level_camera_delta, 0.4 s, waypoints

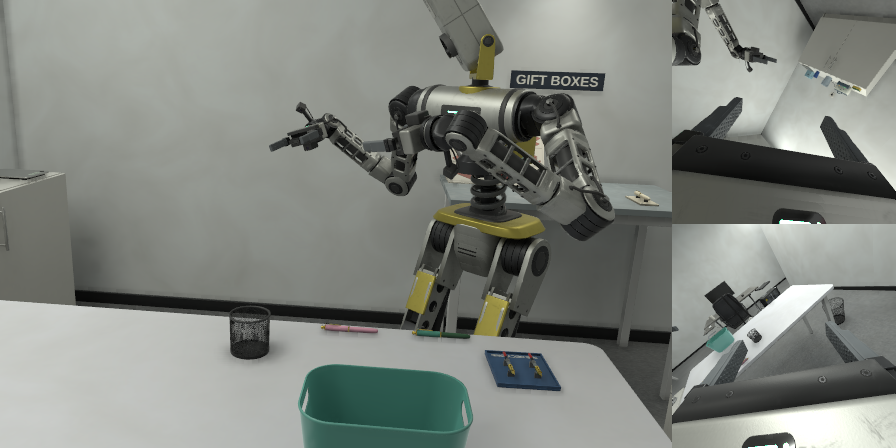R -132 201 1719, -53 19 -82, -77 28 57, 110. L 117 127 1248, -58 16 80, -75 26 -60, 110. Base. Camera 528, 1 25 97, 100 -3 0

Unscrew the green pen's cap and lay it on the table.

R500500500500500500500 L499500500500500500500 B598500500
